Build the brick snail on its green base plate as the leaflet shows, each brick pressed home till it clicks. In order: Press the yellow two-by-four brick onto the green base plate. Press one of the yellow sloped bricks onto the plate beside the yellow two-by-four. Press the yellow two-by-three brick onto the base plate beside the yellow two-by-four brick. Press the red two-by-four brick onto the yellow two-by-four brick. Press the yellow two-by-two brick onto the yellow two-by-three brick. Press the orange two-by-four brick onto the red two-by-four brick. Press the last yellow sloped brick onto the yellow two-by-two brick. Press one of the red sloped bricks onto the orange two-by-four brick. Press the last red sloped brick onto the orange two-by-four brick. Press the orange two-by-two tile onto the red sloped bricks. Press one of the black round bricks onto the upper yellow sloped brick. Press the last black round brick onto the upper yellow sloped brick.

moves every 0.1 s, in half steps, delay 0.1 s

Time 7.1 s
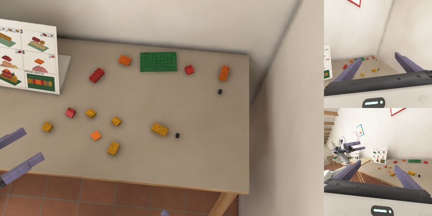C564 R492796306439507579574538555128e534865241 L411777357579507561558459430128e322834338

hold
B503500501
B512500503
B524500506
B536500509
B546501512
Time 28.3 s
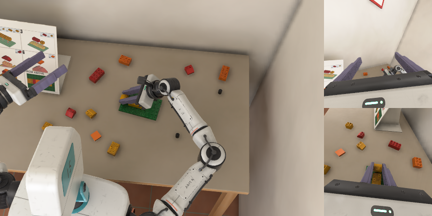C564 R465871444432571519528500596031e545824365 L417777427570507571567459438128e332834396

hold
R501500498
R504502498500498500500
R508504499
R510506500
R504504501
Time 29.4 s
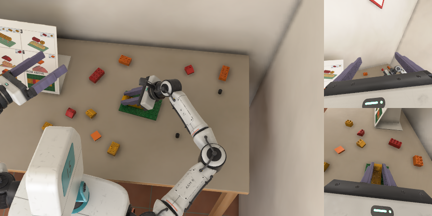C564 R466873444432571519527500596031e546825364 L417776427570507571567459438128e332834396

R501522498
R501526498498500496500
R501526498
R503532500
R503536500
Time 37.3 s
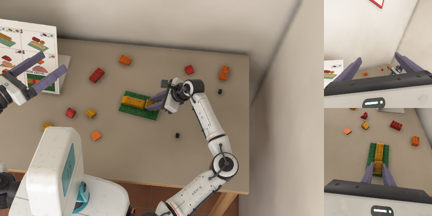C564 R493871437442580515527501596030e555821355 L417777427570507571567459438128e332834396

hold
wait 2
R496502502
R492504501500498500500
R492506501
R496506499
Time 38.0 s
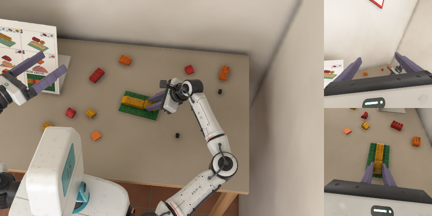C564 R492872437442580515526501597030e554821356 L417777427570507571567459438128e332834396

R500508500
R500510500
R500512500
R500512500e500496500
R501518498500500497500
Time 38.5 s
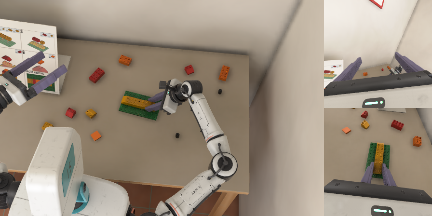C564 R491873437442580515526500597030e554822356 L417776427570507571567459438128e332834396

R501522498
R501528498
R501532498
R501532498
R503536500
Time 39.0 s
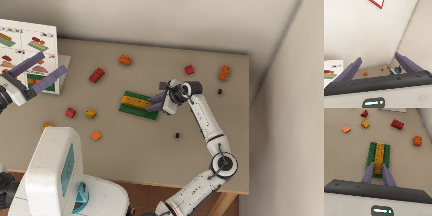C564 R491874437443580516526500597030e554822356 L417776427570507571567459438128e331834395

R503542500498500496500
R502502501500500500500
R502502501498500499500
hold
hold
hold
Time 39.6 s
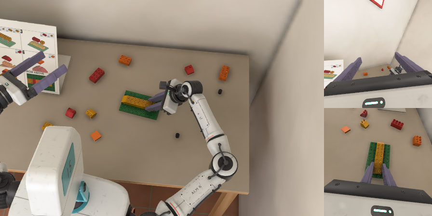C564 R492874438442580516526500596030e554822356 L417776427570507571567459438128e331834396

hold
R500502497498498499512
hold
hold
hold
hold
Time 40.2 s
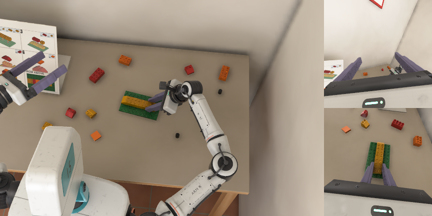C564 R492874437442580515526500597039e554822356 L417776427570507571567459438128e331834395

hold
hold
hold
R500480500 L505520513495490504460
R503458500 L511544530488478506460
R514436498 L515568545481468509460
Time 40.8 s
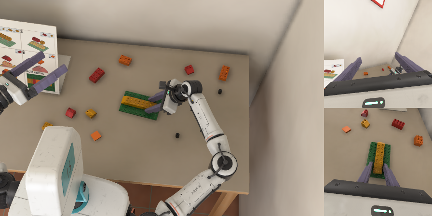C564 R491873437443581515525501597042e554821356 L418778428568509573569458441128e332833396

R529426494 L517586559476458510500
R554442487 L520598566473450513466
R573468481 L521606567472446515500e582470546
R566484483 L522608565471446513500e575452536
R545490488 L519608563470446515500
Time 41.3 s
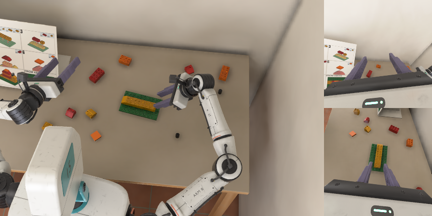C564 R504857434443581515526500597042e558816351 L424805446528535589590459488086e349824407

R522496493 L516608563470444515500e573430522
L520610561470446515500e578418514
R501502498 L515604558471446513500e589432510
L520606554469448512500e607452505
L520592548473452510500e609466499
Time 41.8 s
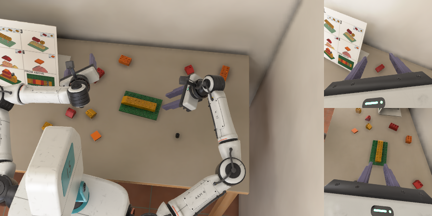C564 R509857433443581515525500597042e559815350 L428834462476559577586476545086e374808411

L517580542476458510500e609480492
L517574534480464508500e604492486
L516566529484472506500e595508484
L515560523485478504500
L513560519486480502500
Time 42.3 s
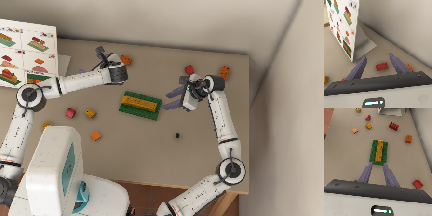C564 R509857433443581515525500597042e559815350 L432852472448567553567494574086e397806408

L511558513492486501500
L507552505
L503534502
hold
hold
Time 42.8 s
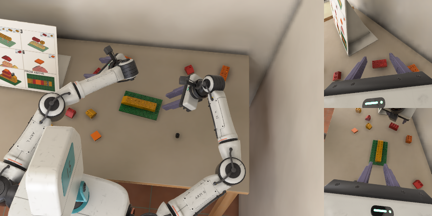C564 R509857433443581515525500597042e559815350 L434865475441569543559500581086e411815405

hold
L501522496
L502544494
L501550496
L502542497
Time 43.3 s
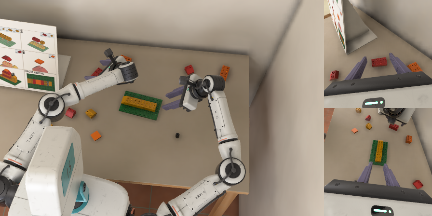C564 R509857433443581515525501597042e559815350 L434871474442569543559500581086e410818405

L501526498
hold
L500500500
L500500500500500500460
L500500500500500500460
L500500500500500500460
hold
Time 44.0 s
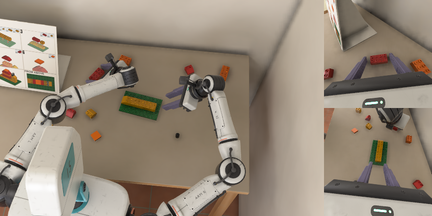C564 R509857433443581515525501597042e559815350 L434875474442569543559500581086e410820405

L500500500500500500460
L500500500500500500460
L500500500500500500490
L500500500500500500490
L500500500500500500490
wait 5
L500478500
L504454498500502500500
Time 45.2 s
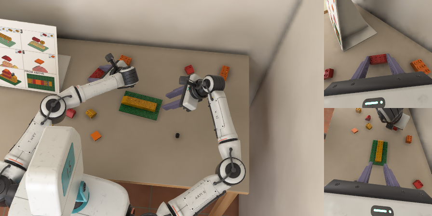C564 R509857433443581515525501597042e559815350 L434875474442569543559500581062e410820405

L517432490498512499500
L531424480499524502500
L550444467500540500500
L571474455500554500500
L579488448500560500500
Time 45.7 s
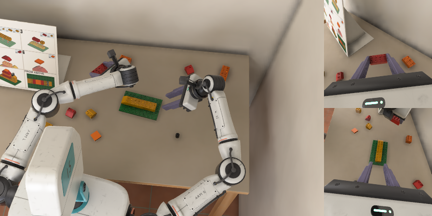C564 R509857433443581515525501597042e559815350 L441860470451569553573500568062e404810407

L582490448500560500500
L583492446498562499500
L583492446497562500500
L582492443497562500500
L581496442500560500500
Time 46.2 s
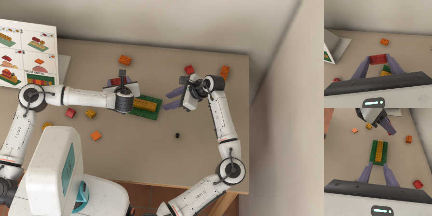C564 R509857433443581515525501597042e559815350 L465857453492569572599500511062e395804408

L572516448501552498500
L559536459498542499500
L535548476498526499500
L511546491
L501528498500502500500
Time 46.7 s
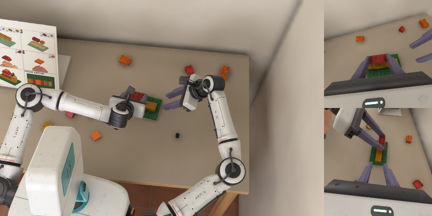C564 R509857433443581515525501597042e559815350 L480862443519569570597500474062e394807409

L500510500
hold
L500500500
L500500500
L500504497
L498506496
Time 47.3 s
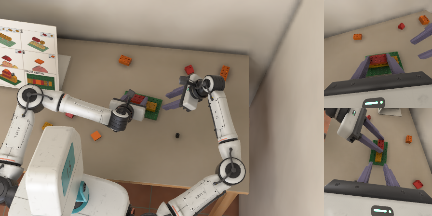C564 R509857433443581515525500597042e559815350 L480866443519569570596500473062e394809409

L498508496500498500500
L498506499
L500508500
L500510500497500500500
L501512498
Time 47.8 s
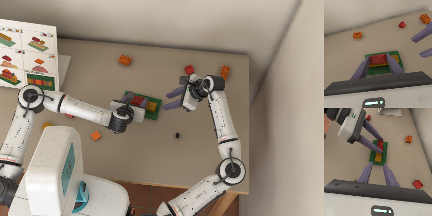C564 R509857433443581515525500597042e559815350 L480868442519569570597500474062e394810410

L500516497
L500522497
L500526497
L500532497
L500536497493502503500
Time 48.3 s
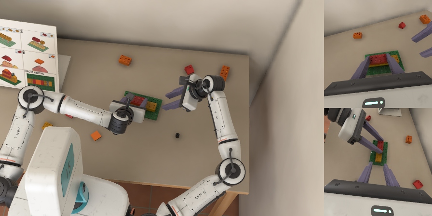C564 R508856432443581515525500597042e559815350 L480869442519568571597499474062e394811410

L500536497
L500542497
L500546497490500503500
L502504501497500500500
hold
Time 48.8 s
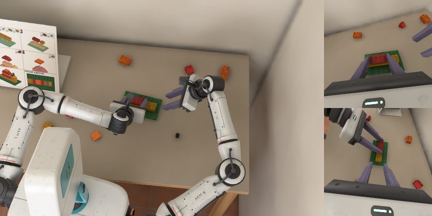C564 R508856432443581515525500597042e559815350 L480869442519568571597499474062e394811410

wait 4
L500500500500500500500
hold
hold
hold
L500500500500500500512
hold
hold
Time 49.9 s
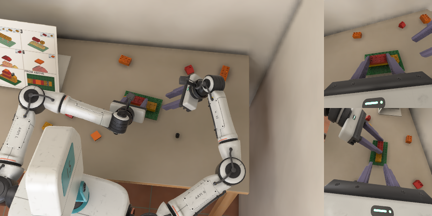C564 R509857433443581515525500597042e559815350 L480869442519568571597499474062e394811410

hold
hold
hold
R478502497500500500512 L498480499497500500500
R454502492500502503500 L496454499496502502500
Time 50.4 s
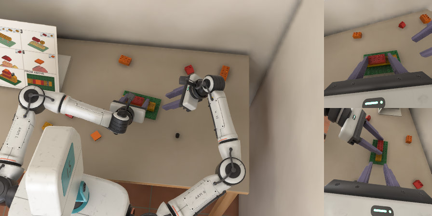C564 R508857433443581515526501597042e559815350 L480869442519569570597500474074e394811410

R426500487500504503500 L480424510497504500500
R406500484502504504500 L462410522498506499500
R388500481502504504500 L434418537498512499500
R381502481502506504500 L414434549499516502500
R379500480501506506500e482488522 L402440555499518502500
